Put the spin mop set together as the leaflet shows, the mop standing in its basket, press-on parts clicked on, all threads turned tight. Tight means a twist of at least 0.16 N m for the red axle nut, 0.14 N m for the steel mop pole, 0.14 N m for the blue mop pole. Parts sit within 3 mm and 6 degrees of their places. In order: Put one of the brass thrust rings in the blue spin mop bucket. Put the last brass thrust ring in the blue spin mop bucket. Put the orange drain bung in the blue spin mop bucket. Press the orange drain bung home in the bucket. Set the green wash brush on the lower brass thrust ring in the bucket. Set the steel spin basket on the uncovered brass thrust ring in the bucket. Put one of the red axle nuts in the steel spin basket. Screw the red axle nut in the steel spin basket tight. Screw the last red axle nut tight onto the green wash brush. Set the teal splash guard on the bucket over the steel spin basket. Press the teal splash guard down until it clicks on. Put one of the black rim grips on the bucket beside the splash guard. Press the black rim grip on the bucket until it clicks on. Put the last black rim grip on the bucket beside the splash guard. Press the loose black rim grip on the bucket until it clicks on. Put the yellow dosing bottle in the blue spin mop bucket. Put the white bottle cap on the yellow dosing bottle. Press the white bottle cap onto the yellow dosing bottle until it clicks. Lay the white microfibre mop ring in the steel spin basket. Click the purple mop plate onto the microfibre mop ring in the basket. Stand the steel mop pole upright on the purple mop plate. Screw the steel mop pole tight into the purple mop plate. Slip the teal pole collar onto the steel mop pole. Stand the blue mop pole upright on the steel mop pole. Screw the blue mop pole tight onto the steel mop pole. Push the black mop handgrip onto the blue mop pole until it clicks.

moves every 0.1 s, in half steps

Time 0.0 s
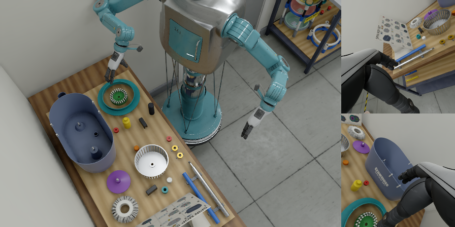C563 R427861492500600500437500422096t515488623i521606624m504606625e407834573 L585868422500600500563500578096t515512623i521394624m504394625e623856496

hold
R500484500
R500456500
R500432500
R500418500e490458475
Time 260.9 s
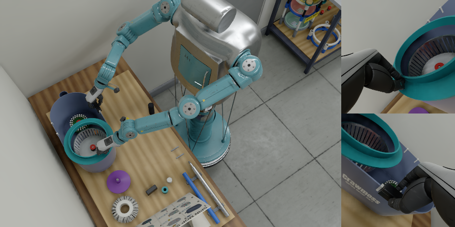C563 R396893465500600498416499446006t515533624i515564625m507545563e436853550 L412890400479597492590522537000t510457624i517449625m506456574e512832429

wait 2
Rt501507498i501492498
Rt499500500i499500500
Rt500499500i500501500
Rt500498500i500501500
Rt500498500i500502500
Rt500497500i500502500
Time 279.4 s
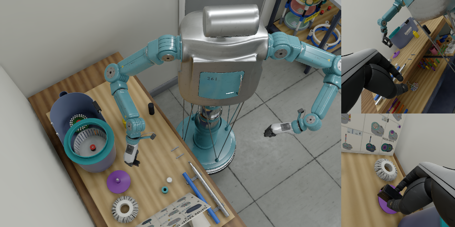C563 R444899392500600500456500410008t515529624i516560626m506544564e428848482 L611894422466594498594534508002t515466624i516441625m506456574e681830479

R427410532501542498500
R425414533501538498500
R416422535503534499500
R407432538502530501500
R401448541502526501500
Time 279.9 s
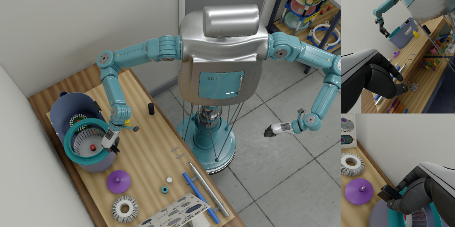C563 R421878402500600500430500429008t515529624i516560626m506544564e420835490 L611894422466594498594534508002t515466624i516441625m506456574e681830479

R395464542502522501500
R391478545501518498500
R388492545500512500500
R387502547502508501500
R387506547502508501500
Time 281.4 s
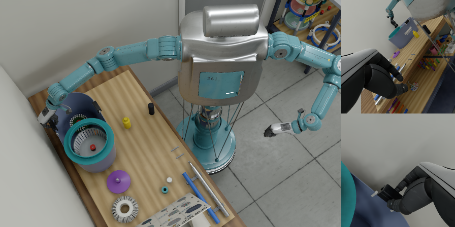C563 R346884433501600501415501447008t515529624i516560626m506544564e420832494 L611894422466594498594534508002t515466624i516441625m506456574e681830479

Rt503517495m500501499
hold
hold
R499514502497502501500
R496526502494504501500
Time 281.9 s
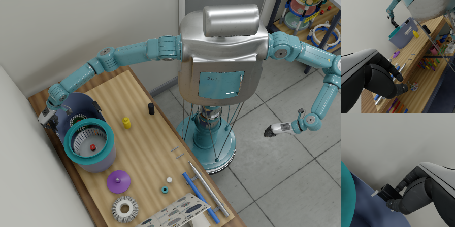C563 R345886433500600499415500448009t516529624i516560626m506545563e420833494 L611894422466594498594534508002t515466624i516441625m506456574e681830479

R496530502
R499526502
R500526500
R500524500e500502496
R500516500
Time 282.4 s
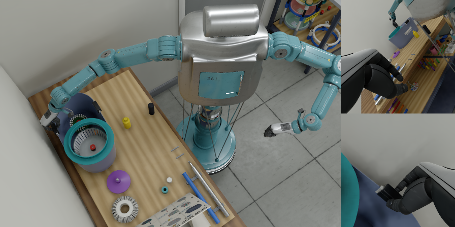C563 R345893433500600498414499448009t516529624i516560626m506545563e421836493 L611894422466594498594534508002t515466624i516441625m506456574e681830479

hold
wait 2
R499502502
R498502503
hold
hold
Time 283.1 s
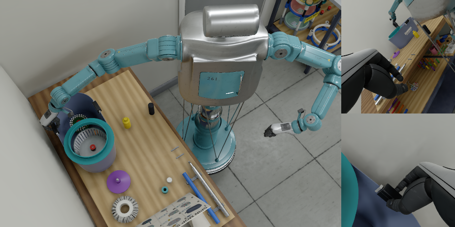C563 R345893434500600498414499448008t517529624i516560626m506545563e421836493 L611894422466594498594534508002t515466624i516441625m506456574e681830479

hold
Rt501513496i502487496
Rt500504499i500496499
Rt500499500i500501500
Rt500499500i500501500
Rt500498500i500502500
Rt500498500i500502500
Rt500494500i500507499m500500502
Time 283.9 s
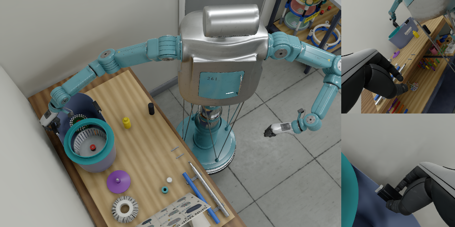C563 R345893434500600498414499448013t516526624i515563626m506545563e421836493 L611894422466594498594534508002t515466624i516441625m506456574e681830479

Ri500507499
Rt499497500m500499507
Rt499501500i500502500m500500506
Rm500500506
Rm500500502
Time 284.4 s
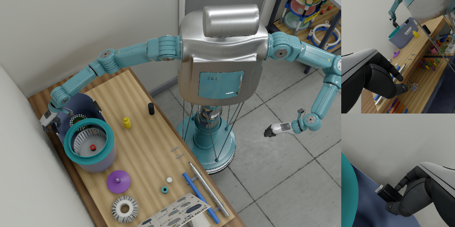C563 R345893434500600498414499448019t516523624i515570625m507545570e421836493 L611894422466594498594534508002t515466624i516441625m506456574e681830479

Rm500500502
Rm500500502
R500498500
R500488500m500500502
R502476501
R503472502
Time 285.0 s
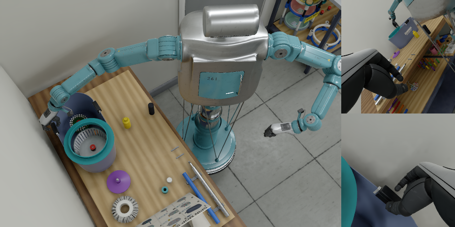C563 R345890434500600498414499448018t516524625i516570626m507544573e421835494 L611894422466594498594534508002t515466624i516441625m506456574e681830479

R504474500m500499501
R502484501
hold
R500500500
Rt500503500i500497500
Rt500505500i500495500
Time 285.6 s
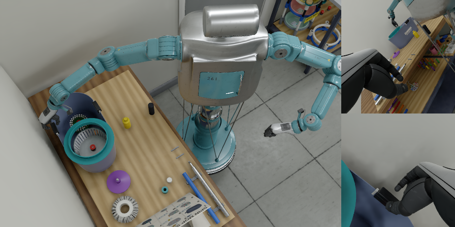C563 R345887434500600498414499448016t516525624i516569626m507543574e420834495 L611894422466594498594534508002t515466624i516441625m506456574e681830479

Ri500495500
Rt500505500i500495500
Rt499505500i500495500
Ri500494500
Rt499505500i500494500
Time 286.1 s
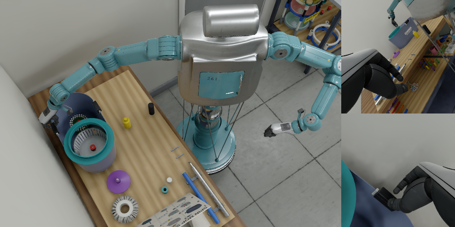C563 R345887434500600498414499448005t515532625i516561626m507543574e420834495 L611894422466594498594534508002t515466624i516441625m506456574e681830479

Rt500505500i500494500
Rt500505500i501494500
Rt500505500i501494500
Rt500505500i501494500
Rt500505500
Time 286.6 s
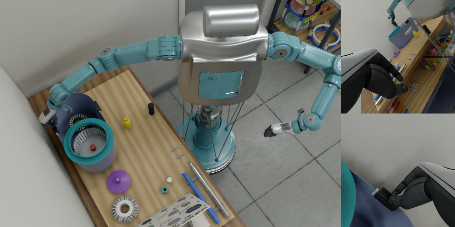C563 R345887434500600498414499448000t515539625i517552626m507543574e420834495 L611894422466594498594534508002t515466624i516441625m506456574e681830479

Rt500501499i500497499
R500508500t501506498i501493498m500500499
R500516500t501504498i501494498m500500497
R500520500
R500520500t501507498i501493498m500500497
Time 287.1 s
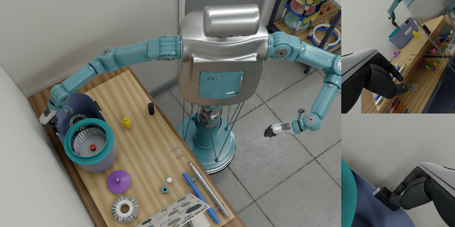C563 R345889434499600498414498448000t514539624i517549625m507543571e421834494 L611894422466594498594534508002t515466624i516441625m506456574e681830479

R501526503501502498500t501510498i501493498m500500498
R499530502t502514496i502491496m500500497
R500532504m500500497
Rt503518494i502485494
Rt503512497i500492497m500501498
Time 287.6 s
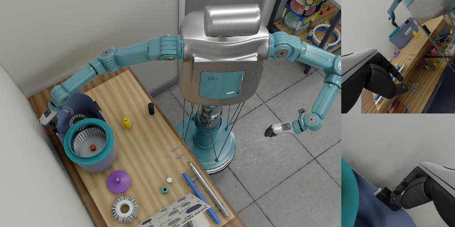C563 R346889433499600498414498449000t512539625i519547624m507544567e421835493 L612894422466594498594534508002t515466624i516441625m506456574e681830479

Rt503510498i499494498
Rm500500501
R497530508
R497518508
R498506506t503509497
R500498504t503505497i501499499m500500502
